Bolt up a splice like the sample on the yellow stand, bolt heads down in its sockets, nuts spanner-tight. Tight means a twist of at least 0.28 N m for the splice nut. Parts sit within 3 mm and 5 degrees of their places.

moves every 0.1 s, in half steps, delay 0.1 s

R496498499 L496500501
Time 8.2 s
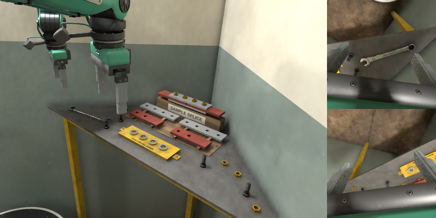C526 R475560386501600500448500585110e438484304 L406588482499600500448500585110e397443505

Le503506517
Le502510533
hold
hold
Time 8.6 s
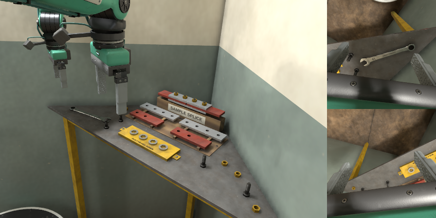C526 R475561386500600500448500585110e437483304 L406588482499600500448500585110e397444507

hold
hold
B500498501
B500493503
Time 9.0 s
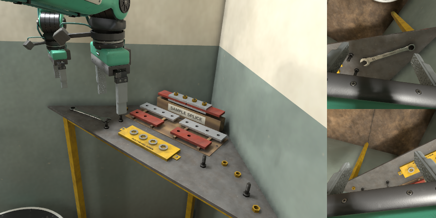C526 R475560386500600500448500585110e437483304 L406588482499600500448500585110e397444508

R498498502 B501485506
B501477510
B502470514
B502463517
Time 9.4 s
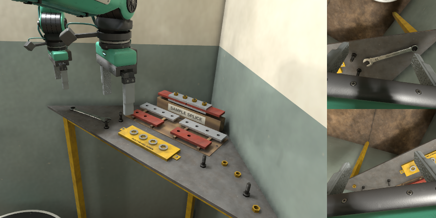C526 R480560384501600500446500584110e443484301 L409588478499600500446500584110e399444505

L498498498 B502457519
B503451521
B504446523
B504442526
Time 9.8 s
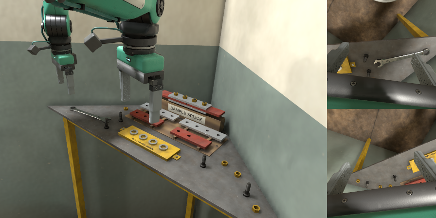C526 R492560378500600500441500581110e461484293 L416588468499600500442500581110e406444493

B503440527
B504438527
B504436528
B504436529
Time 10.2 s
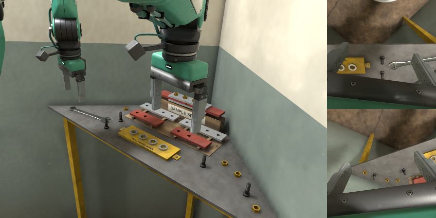C526 R514560368500600500434500575110e487484282 L430588451499600500435500576110e416444478

B504438528
B504440526
B504442525
B503446524
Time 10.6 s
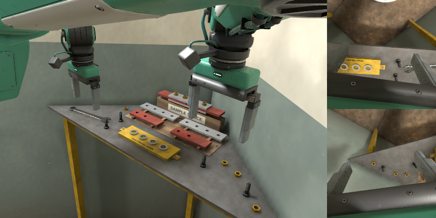C526 R535561361500600500428500570110e515484273 L445588437499600500429499570110e428444463

B503451522
B503457519
B502463517
B501470513
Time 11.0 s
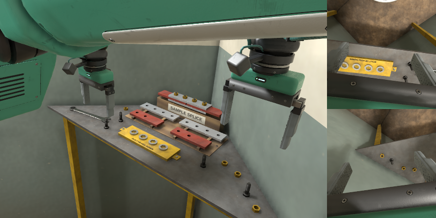C526 R551561357500600500424500565110e538484268 L456588427499600500424499565110e438444451

B501477510
B501485507
B500493504
hold
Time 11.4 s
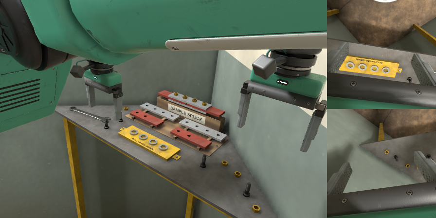C526 R558561356500600500422500563110e549484266 L461588423499600500422499563110e443444446

hold
hold
hold
hold
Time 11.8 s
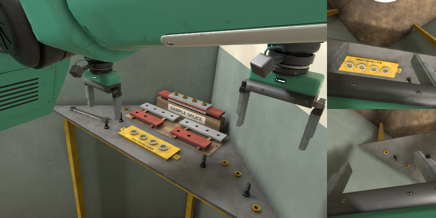C526 R557560357501600500422500563110e549484266 L460588424499600500422500563110e443444445

hold
hold
hold
hold
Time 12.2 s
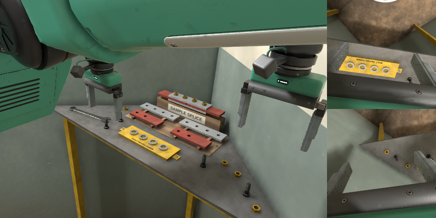C526 R557560356500600500422500563110e549484266 L461588423499600500422499563110e443444445

L498500496
L500502488497504501500
L502504478496508500500e499518525
L502504469494510499500e500524532
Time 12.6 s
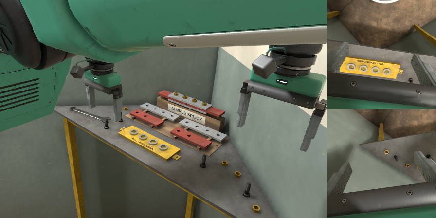C526 R557560356500600500422500563110e549484266 L461588422499600499424500564110e443445446

L503504460491514499500e501530538
L505504452489516498500e499538546
L508504447489518498500e497546552
L513500443488520497500e497554556
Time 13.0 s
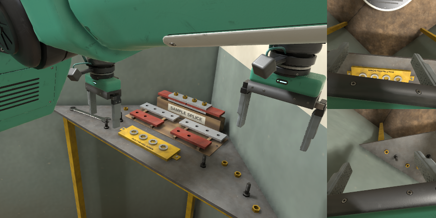C526 R557561356500600500422500563110e549484266 L463589413499600492431505572110e443450453

L518494438485522494500e494560561
L521490436484522491500e490570564
L527484439486522489500e486580566
L531478444485520486500e482586566
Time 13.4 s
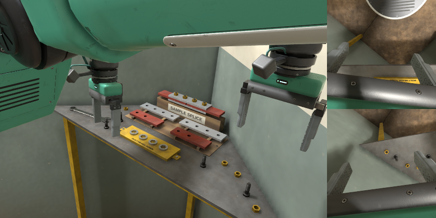C526 R557561356500600500422500563110e549484266 L467588400502598482444516581110e442463466

L536472451486518485500e478594566
L540468463487516483500e471602562
L545464478488512481500e462608561
L548464493491508481500e459612555
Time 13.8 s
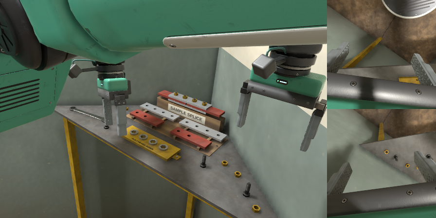C526 R557561356500600500422500563110e549484266 L476582390510595471458530586110e438482479

Re503504502 L548464512493504480500e454616547
L547470530495498481500e442620543
L542476550498494483500e436622534
L536482570502490485500e432616525
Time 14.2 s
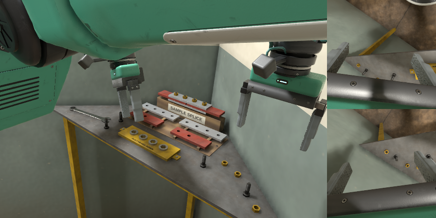C526 R557560356500600500422500563110e549483266 L487574394522592467464540584110e428507490

L528492586504486489500e427612517
L516502600506484494500e422606510
L501514612508482498500e417602502
L487524617509480501500e414594496
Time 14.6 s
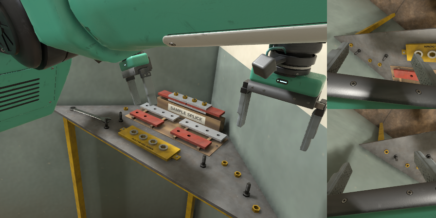C526 R557560356500600500422500563110e549484266 L493574414531591472458539582110e412531494

L471532620510480506500e416584490
L457540621513480510500e416576485
L444544618511480513500e418566482
L432548611511480516500e420556478
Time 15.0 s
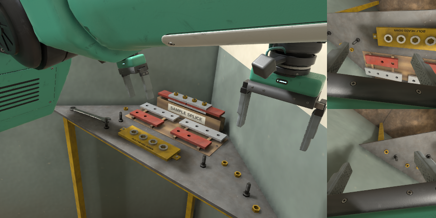C526 R557560356500600500422500563110e549483266 L487581441529594484444531577110e393549492

L424546601510482518500e425548477
L418544591509484519500e430540477
L418542580508484521500e436532479
L420536569508486518500e445524479
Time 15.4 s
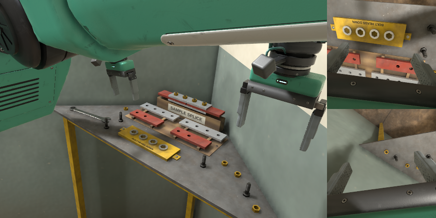C526 R557560356500600500422500563110e549483266 L471591462518598494431517570110e375560488

L424530558506488517500e450520482
L432524548504490516500e458516485
L443520538504492514500e469512486
L453514528503494511500e476508490
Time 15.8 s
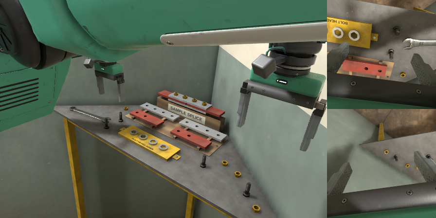C526 R557560356500600500422500563110e549484266 L456598475505600498424505564110e363565484

L466510519502496508500e483504493
L478506510e491502495
L491500504502500501500
L497498501502500501500
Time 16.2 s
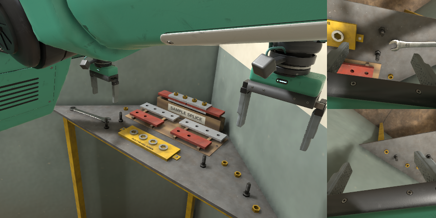C526 R557560356500600500422500563110e549483266 L450600479500600499422501563110e359566482

hold
hold
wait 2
L497498498
L495498497
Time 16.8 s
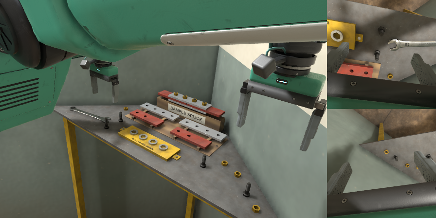C526 R557560356500600500422500563110e549484266 L450600479500600500422500563110e359566482

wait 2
L498498499
hold
R495502504500500500460
R493512517500500500460
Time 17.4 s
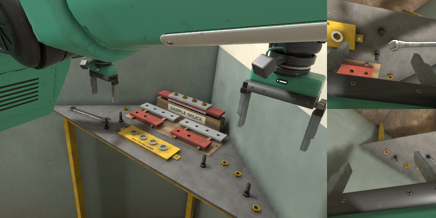C526 R557560356500600500422500563110e549484266 L449600478500600500422500563110e359566482

R492522525500500500460
R493528528500500500460e520690517
R491532534500500500472e513704538
R487536541
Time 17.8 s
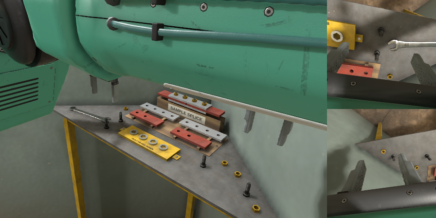C526 R556564361500600500422500563057e553507268 L449600479500600500422500563110e359566482

R485538549
R481548561e510594573
R479556571e512576579
R480560577e513558580
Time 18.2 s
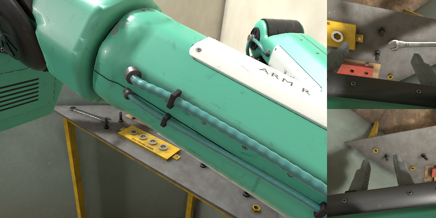C526 R554574372500600500422500563040e555536281 L449600478500600500422500563110e359566482

R481560575e507558578
R482560573
R480562574
R480562574
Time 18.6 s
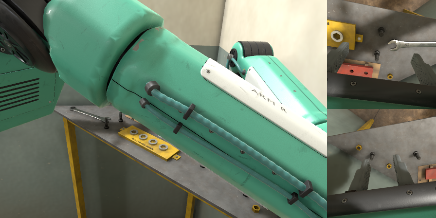C526 R551586387500600500422500563040e557549298 L449600479500600500422500563110e359566482

R480560574
R481560572
R482560573
R482560573
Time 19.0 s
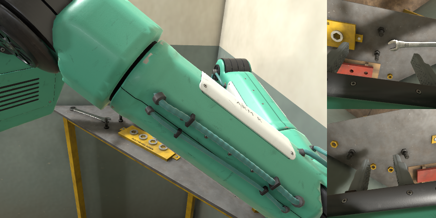C526 R547601405500600500422500563040e554561314 L449600479500600500422500563110e359566482

R482558570e472538572
R483548560e473532561
R485536545
R494518522
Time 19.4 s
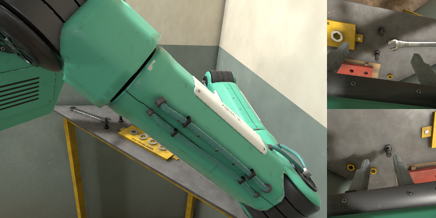C526 R544614420500600500422500563040e549568328 L449600479500600500422500563110e359566482

hold
hold
R499498497
hold
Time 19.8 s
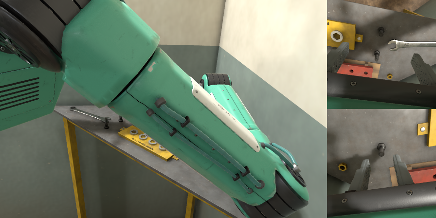C526 R543617423500600500422500563040e548570331 L449600479500600500422500563110e358566482

hold
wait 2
R498496496
hold
hold
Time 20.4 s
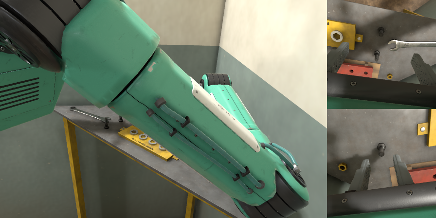C526 R543617424500600500422500563040e548570331 L449600479500600500422500563110e358566482

R498500499
R498512499
R499528497
R499540497
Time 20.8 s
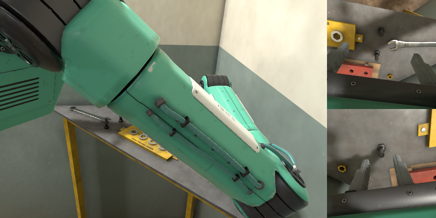C526 R543618423500600500422500563040e547570330 L449600479500600500422500563110e358566482

R498544499
R498538499
R498528499
R498516499
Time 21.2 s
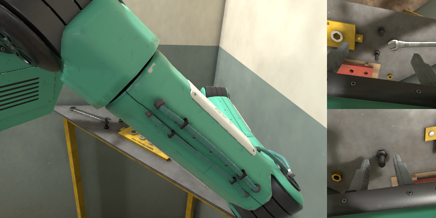C526 R543627423500600500422500563040e546572330 L449600479500600500422500563110e358566482

hold
hold
R499496497500500500460
hold
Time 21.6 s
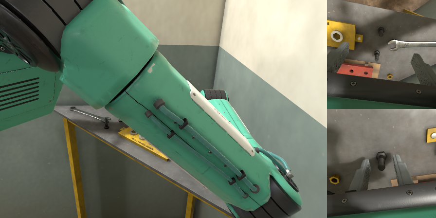C526 R543629423500600500422500563040e545572330 L449600479500600500422500563110e358566482

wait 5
R498498499
hold
hold
R492478502500502500500e497504510 L494518499500500500460e492492505
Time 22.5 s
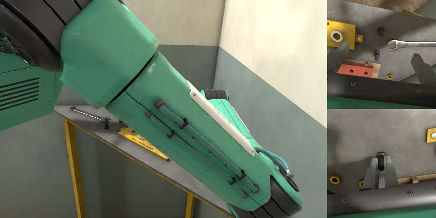C526 R543629423500600500422500563010e545572330 L449600479500600500422500563110e358566482

R481462509500506500500 L490538497500500500460e482486508
R454466526500512500500 L489556498500500500460
R429480542498520499500 L494564499500500500460
R415490550498522499500e460530564 L497558498500500500476
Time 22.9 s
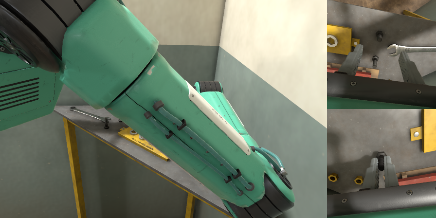C526 R536623427500600500427500568010e544573333 L448609478500600500422500563053e356564483

R414496551500524500500e466520566 L498544499
R412498550502524501500e478504566 L499524497
R415496550501524498500e485492568
R415496550500524500500e477494570
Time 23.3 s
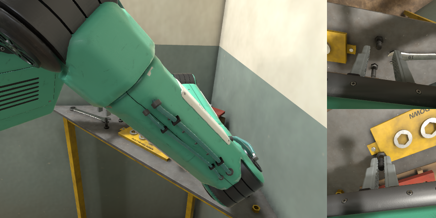C526 R518622439500600500440500580010e538577347 L448617478500600500422500563040e355567480

R416496548502524501500e477492570
R427496541502520501500e477494558 L498498499
R445496530500514500500e474502545
R470496515500508500500
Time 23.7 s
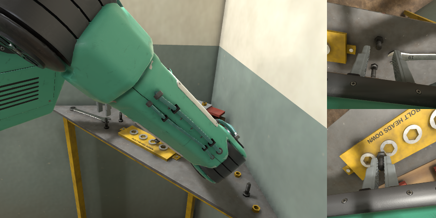C526 R502622449500600500454500589010e533576361 L448617479500600500422500563040e355567480

hold
hold
hold
hold
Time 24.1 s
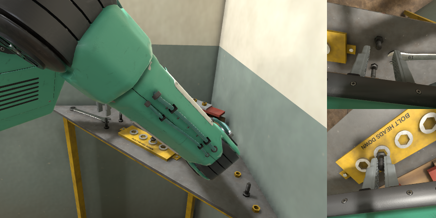C526 R499622451500600500456501590010e531576364 L448617479500600500422500563040e355567480

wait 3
L502498497
R501500498
L502498497
hold
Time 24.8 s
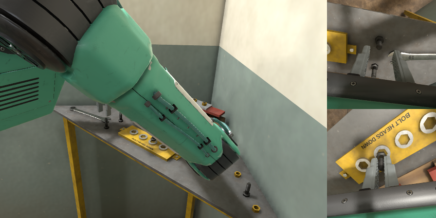C526 R499622451500600499456501590010e531576364 L448617478500600500422500563040e355567480

L499498497
L499500497
R498502499 L504510498
R497508498502502501500 L505524499
R497512498 L505536499501500498500
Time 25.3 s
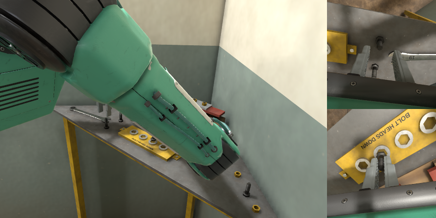C526 R499622451500600500456501590010e531576364 L448618478500600500422500563040e356567480

R499512497 L504540498
R499510497 L502534497
R501508498 L501526498
R501504498 L499514497
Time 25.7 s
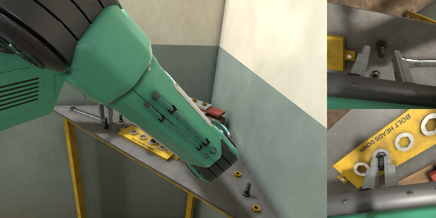C526 R499625451500600500456500590010e530577363 L449626478500600500422500563040e356570478

L499504497
hold
L501498498500500500460
hold
